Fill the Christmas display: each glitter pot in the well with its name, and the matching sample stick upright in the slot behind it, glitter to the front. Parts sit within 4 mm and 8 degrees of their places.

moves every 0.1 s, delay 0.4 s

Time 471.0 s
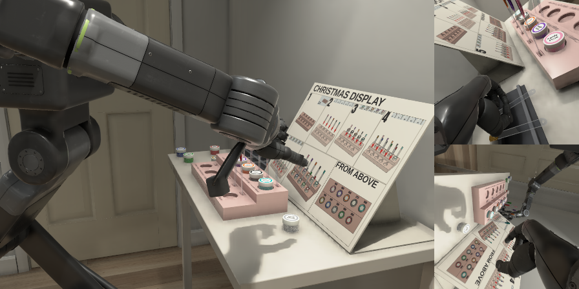C515 R529549403576550540453500588026t515519625i515575626m506543574r490540566l479539559e438490345 L539587523500600500459500591000t517461606i519449607m506456568r490459561l479460555e463534581

L500508500
L500509500
L500505500
L501501501
L504501502
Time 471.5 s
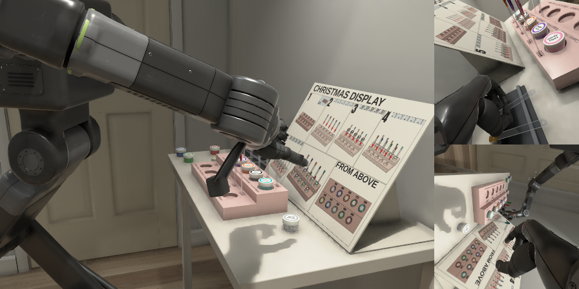C515 R529549403576550540453500588026t515519625i515575626m506543574r490540566l479539559e438490345 L539588523500600500459500591000t517461606i519449607m506456568r490459561l479460555e464535580

L509501504
L512500506t500498499
L512500507i500502500
L509499505
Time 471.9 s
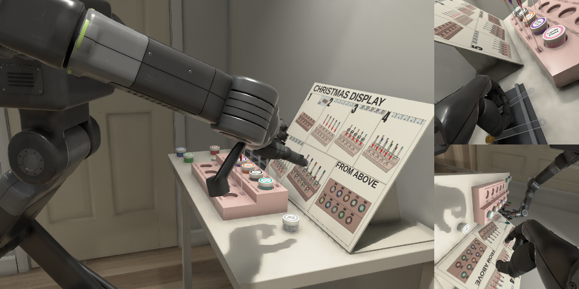C515 R529549403576550540453500588026t515519625i515575626m506543574r490540566l479539559e438490345 L540590523500600500459500591000t517461606i519449607m506456568r490459561l479460555e464535579

L505495504
L503492504
L508491505499500499500t501500500i500498500m500500501r500500501l500501501
L514492507498500499500t500505501i499492500m500500502r500500502l500501503
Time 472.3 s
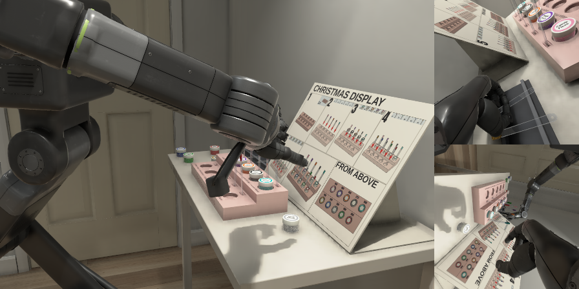C515 R529549403576550540453500588026t515519625i515575626m506543574r490540566l479539559e438490345 L544590525500600500459500591000t517461606i519449607m506457568r490459561l479460555e466535577

L520495510497500498500t500509502i498487500m500499504l500501504
L522499510496500498500t500509502r500500502
L519503508497500498500t500506501m500500502r500500502
L514505506498500499500t500502499m500500502
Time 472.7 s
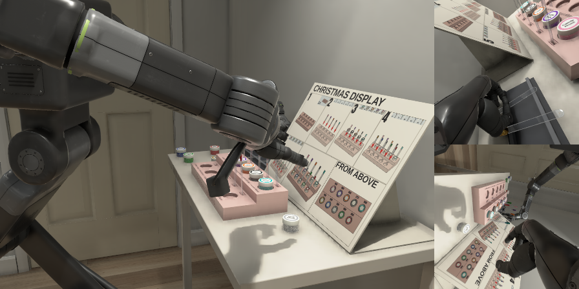C515 R529549403576550540453500588026t515519625i515575626m506543574r490540566l479539559e438490345 L548588527500600499459501591000t518461606i519448608m506457569r490459561l479460556e469534576

L507507503499500499500r500500502
L502507501m500500502
L499507501r500501501
L499504500
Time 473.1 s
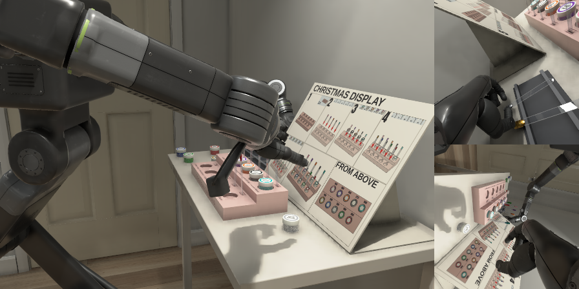C515 R529549403576550540453500588026t515519625i515575626m506543574r490540566l479539559e438490345 L556589530502600495459506591009t517470608i518436608m506456572r490459564l478461559e474533570

L499502500
hold
hold
hold
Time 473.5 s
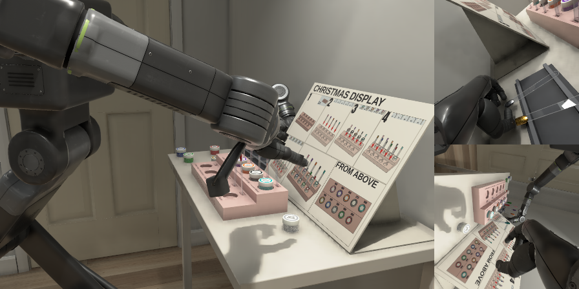C515 R529549403576550540453500588026t515519625i515575626m506543574r490540566l479539559e438490345 L558591531503600494459507591009t517470606i518436608m506456574r490459566l478461559e474534569

L499499500t500499499i500502499
L498499499t501496499i501504499m500500498r500500498l500500499
Lt500495500i500505500m499500500r500500501l500500501
Li500504501m500500501r500500501
Li501504501m500500501
Li501505500
